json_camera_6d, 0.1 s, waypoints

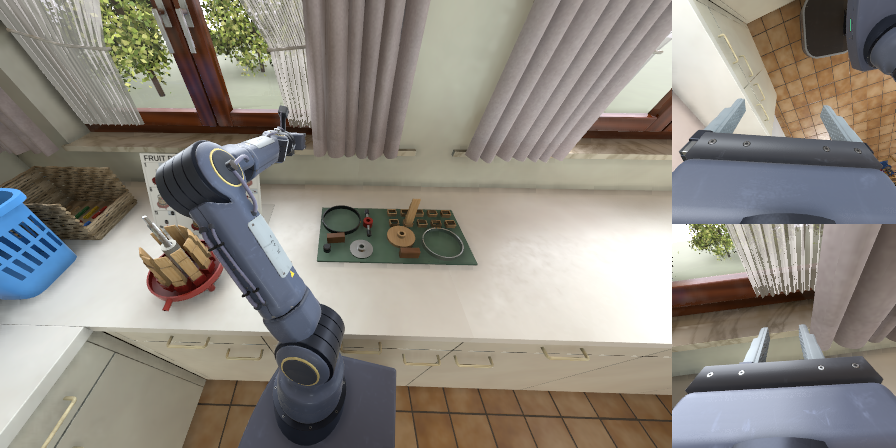R -146 -312 806, 10 -46 88, 99 7 -7, 42. L -503 295 104, 1 69 72, 89 32 -32, 110. Base. Head -78 46. Camera 663, 0 -69 -72
{"right": {"position": [-0.146, -0.312, 0.806], "rotation": [0.032, -0.884, -0.466, 0.995, 0.073, -0.072], "gripper": 0.042}, "left": {"position": [-0.503, 0.295, 0.104], "rotation": [0.454, -0.644, 0.616, 0.891, 0.323, -0.319], "gripper": 0.110}, "base": [0.000, 0.000, 0.000], "head": [-1.361, 0.804]}

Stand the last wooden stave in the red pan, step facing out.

{"right": {"position": [-0.148, -0.344, 0.831], "rotation": [0.008, -0.834, -0.552, 0.999, 0.024, -0.022], "gripper": 0.042}, "left": {"position": [-0.503, 0.294, 0.104], "rotation": [0.449, -0.644, 0.619, 0.893, 0.318, -0.318], "gripper": 0.110}, "base": [0.001, 0.000, 0.000], "head": [-1.355, 0.804]}
